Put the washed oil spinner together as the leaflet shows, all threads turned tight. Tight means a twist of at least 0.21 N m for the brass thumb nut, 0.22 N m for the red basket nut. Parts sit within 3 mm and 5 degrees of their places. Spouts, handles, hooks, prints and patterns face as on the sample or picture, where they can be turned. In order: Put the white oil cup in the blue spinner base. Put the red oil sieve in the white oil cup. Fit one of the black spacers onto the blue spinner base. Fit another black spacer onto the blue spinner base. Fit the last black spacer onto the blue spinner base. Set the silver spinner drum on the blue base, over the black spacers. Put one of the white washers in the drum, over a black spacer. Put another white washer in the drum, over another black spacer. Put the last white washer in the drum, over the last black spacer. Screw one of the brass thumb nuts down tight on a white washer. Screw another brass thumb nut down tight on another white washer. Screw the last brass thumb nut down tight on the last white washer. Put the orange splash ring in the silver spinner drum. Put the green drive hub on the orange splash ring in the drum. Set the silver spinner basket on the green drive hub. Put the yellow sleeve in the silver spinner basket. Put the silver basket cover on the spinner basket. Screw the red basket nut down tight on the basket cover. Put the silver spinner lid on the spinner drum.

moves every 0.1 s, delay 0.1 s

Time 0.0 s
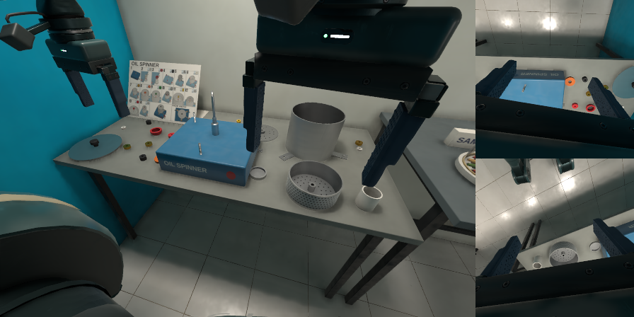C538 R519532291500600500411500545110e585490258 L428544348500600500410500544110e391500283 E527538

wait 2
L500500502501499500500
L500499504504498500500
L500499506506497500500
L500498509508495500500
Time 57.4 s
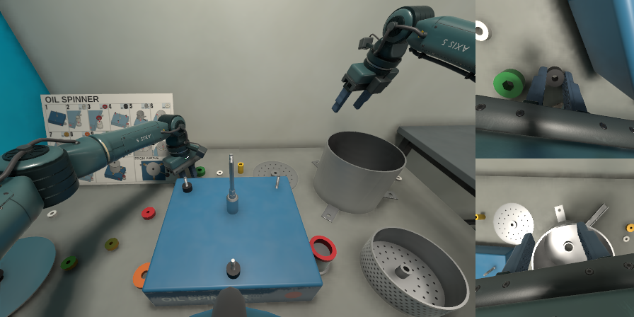C538 R579558385490594533596499530065e603521296 L460621365513598489439499421024e422552305 E498538

R512502494497500499465 L500486500
R522505489494501498500 L500472500500501500500
R530507486491501498500 L501461500500502500500
R536511483489501497500 L504453498500503500500
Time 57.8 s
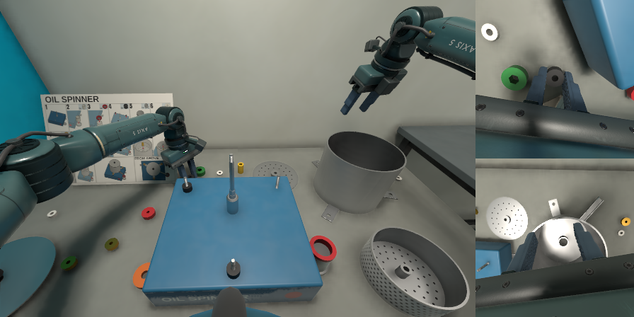C538 R588559381493596526596500529046e605521295 L460610365513598489438499422024e420547305 E498538

R539514482489501497500 L510452496499503500500
R539516482489501497500e503503499 L523460492499503500500e508477503
R537518483490501497500e503505499 L537471488500504500500
R534519484490501497500 L546481485500504500500
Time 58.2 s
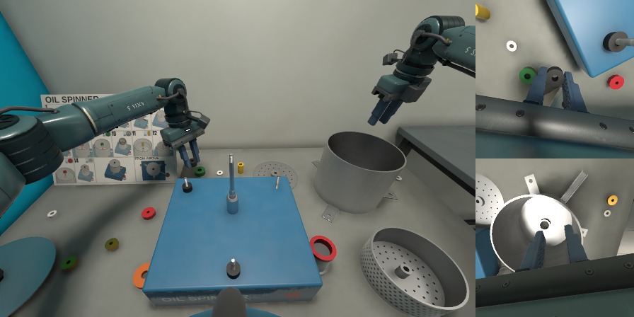C538 R603566374497599510596500528030e606523295 L469594362512598488434499425024e422538306 E498538

R530518486491501498500 L549487484500503500500
R521513490494501498500 L550489484500503500500
R513508494497501498500 L551490484500503500500
R506504497498500499500 L551490484500503500500
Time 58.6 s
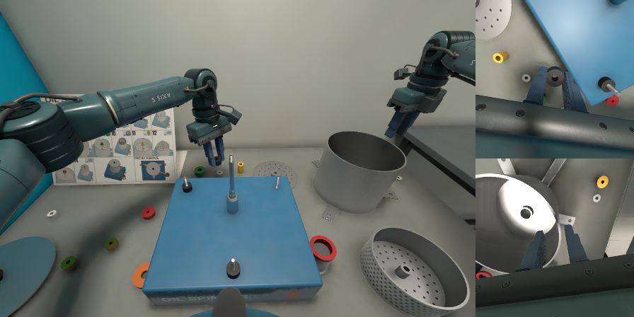C538 R613572370500600501597500526030e607526295 L490588356511599487431499428024e433535308 E498538

R502502499499500500500 L549490484500503500500
L550489484500503499500
L550490484500502499500
L547491485500502500500
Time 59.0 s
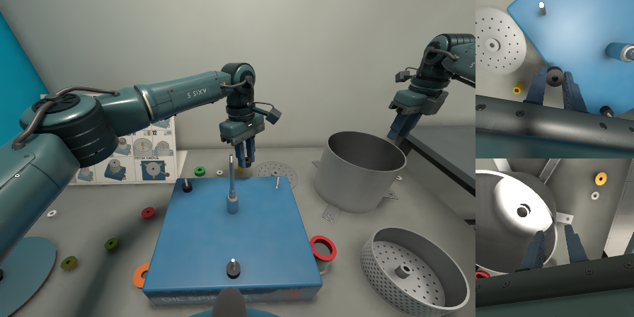C538 R614572369500600500597500526030e606526295 L511584350511598487428499431024e448533308 E498538

L540493487500502500500
L526499491500502500500
L514505496
L505506499
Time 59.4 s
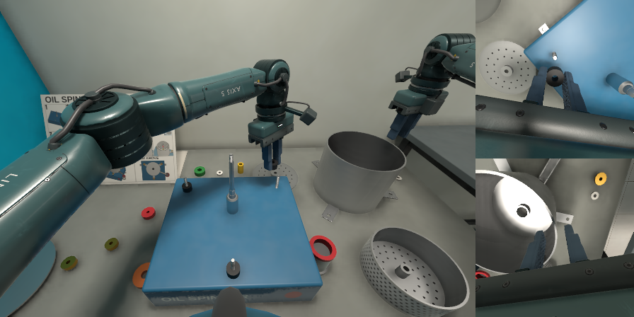C538 R614572369500600500597500526030e606526295 L523583346510599487426499433024e458533307 E498538

hold
hold
hold
L502502497
L505504494
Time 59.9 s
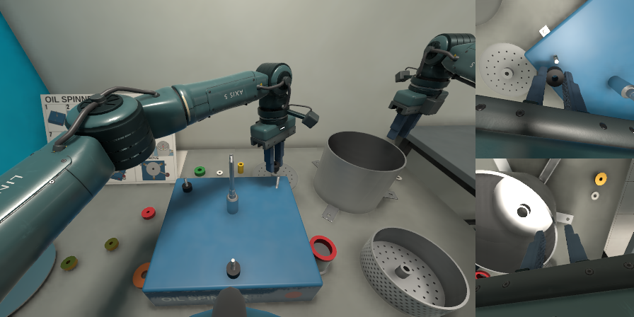C538 R614572369500600500597500526030e606526295 L524584346511599487426499433024e459533307 E498538

L507505492
L507504492
L505502495
hold
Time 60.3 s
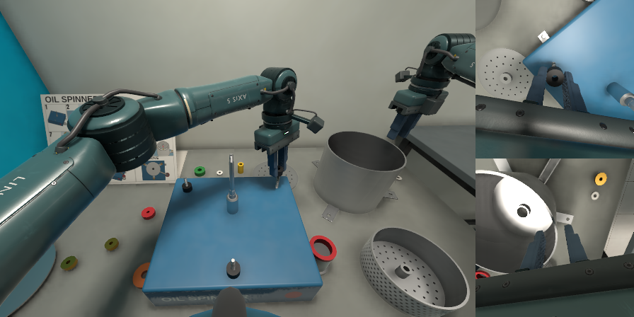C538 R614572369500600500597500526030e606526295 L526586342511599487426499433024e459534307 E498538

hold
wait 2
L500501500
L500503500
L500505500
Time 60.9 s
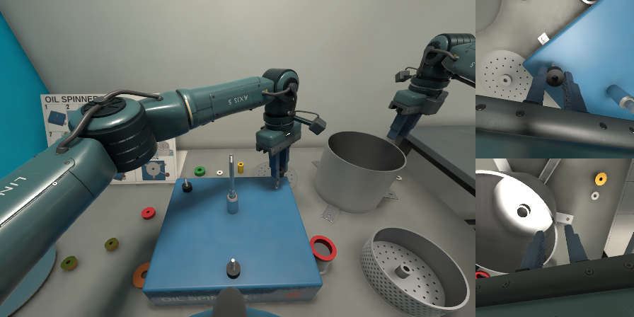C538 R614572369500600500597500526030e606526295 L527586342511599487426499433024e459534307 E498538

L500505500
L500505500
L500506500
L500506500
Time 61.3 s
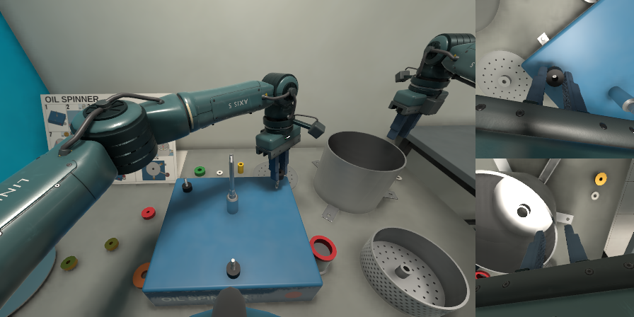C538 R614572369500600500597500526030e606526295 L527588342511599487426499433024e459535307 E498538

L500506501
L500506501
L500506500
L500506499
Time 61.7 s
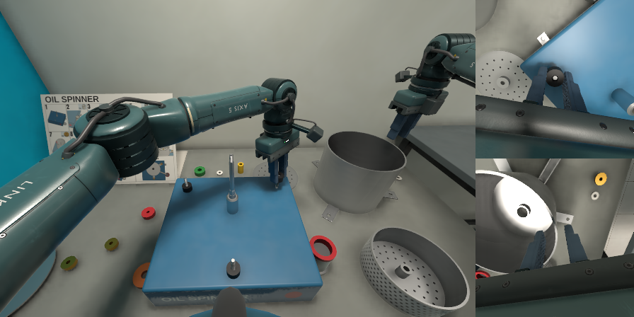C538 R614572369500600500597500526030e606526295 L527591342511599487426499433024e459536307 E498538

L500505500
L500505500
L500506500
L500506500
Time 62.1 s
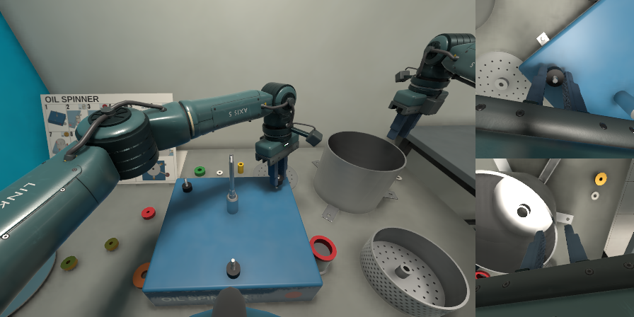C538 R614572369500600500597500526030e606526295 L527593342511599487426499433024e459538307 E498538

L499506500
L500506500
L500506500
L500506500
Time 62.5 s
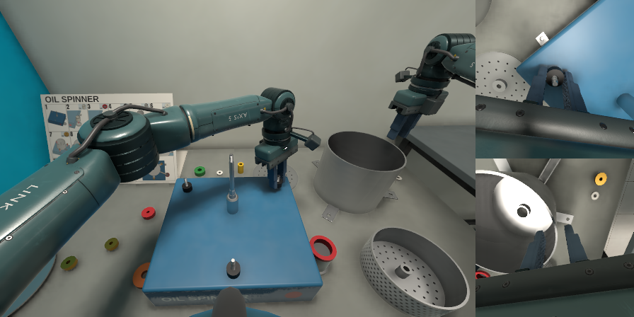C538 R614572369500600500597500526030e606526295 L527596342511599487426499433024e459539307 E498538

L500506500
L500505500
L500505500
L500506500
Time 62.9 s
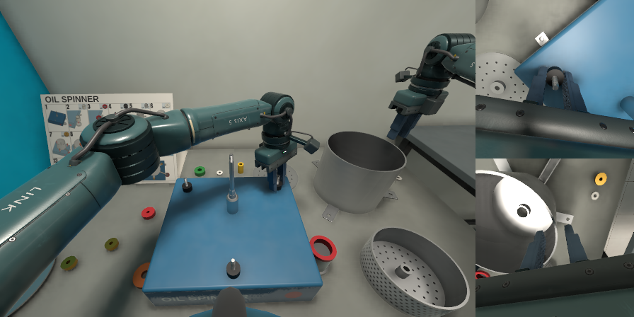C538 R614572369500600500597500526030e606526295 L527598342511599487426499433024e459540307 E498538

L500505501
L500500500
hold
hold
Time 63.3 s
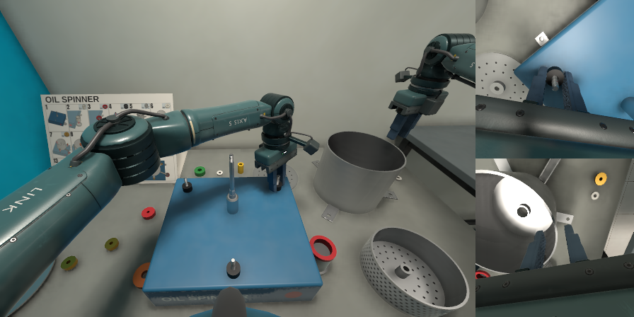C538 R614572369500600500597500526030e606526295 L527598342511599487426499433024e459541307 E498538

hold
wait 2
R500505501 L500500500500501500514
R501512501500501500500
R501517501 L500500501500500500500
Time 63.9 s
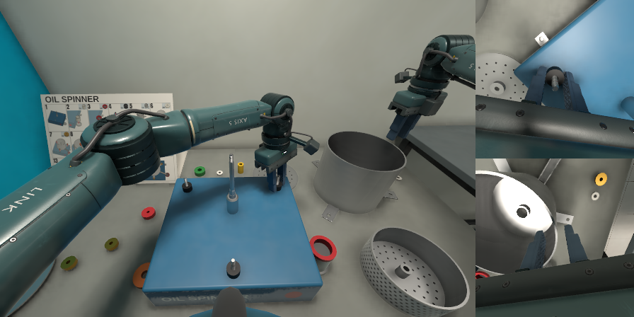C538 R614574370500600500597500526030e607527295 L527598342511599487425499433036e459541307 E498538

R501519501
R500519500 L500500500
R500518500
R500517500
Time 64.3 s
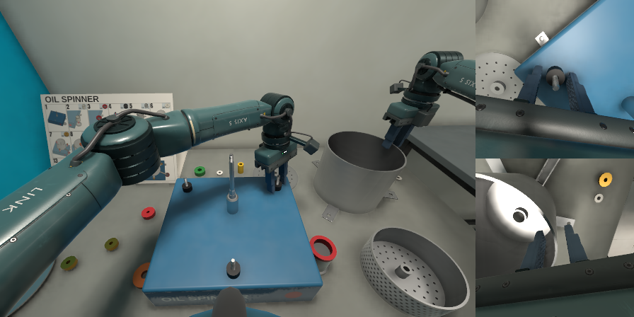C538 R614582370500600500597500525030e608530295 L527598342511599487426499433038e459541307 E498538

R500517500
R500515500
R501512500
R500506500
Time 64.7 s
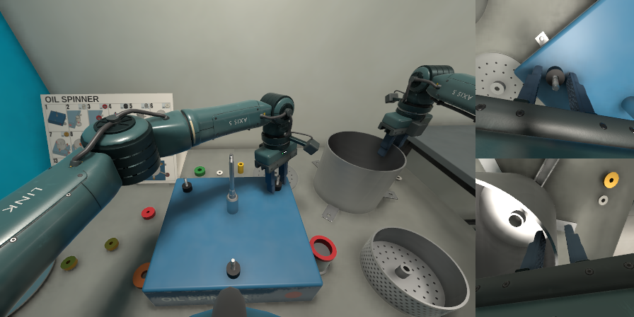C538 R614588370500600500597500525030e608533295 L527598342511599487426499433038e459541307 E498538

R500502500
hold
R500500500500500500470
hold
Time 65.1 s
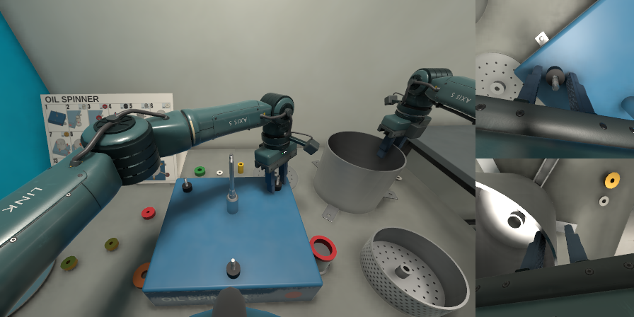C538 R614589370500600500597500525028e608533295 L527598342511599487426499433038e459541307 E498538

hold
hold
hold
hold
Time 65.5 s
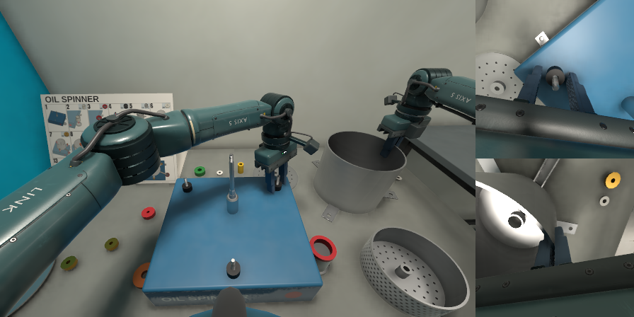C538 R614589370500600500597500525003e608533295 L527598342511599487426499433038e459541307 E498538

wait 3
R500497500
R500494500
R500488500
R500482500
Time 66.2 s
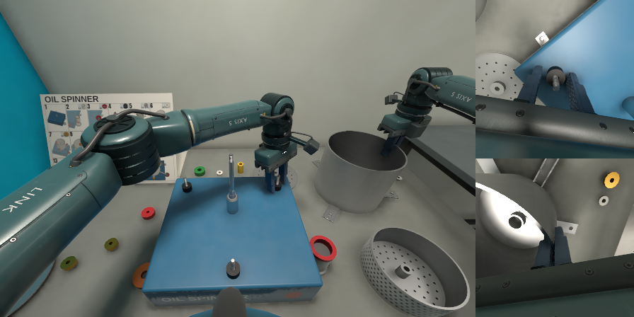C538 R614588370501600500597499525003e608533295 L527598342511599486426499433038e459541307 E498538

R498480500
R498480499500500504500
R498486499
R498492499499500504500
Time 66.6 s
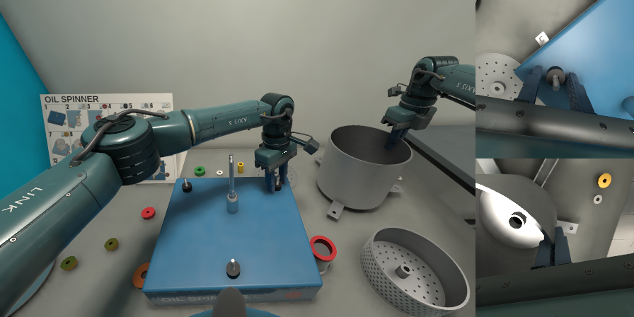C538 R614582370502600501597498525003e608530295 L527598342511599487426499433038e459541307 E498538

hold
hold
hold
R499496498500500504500
R499494499 L500497499
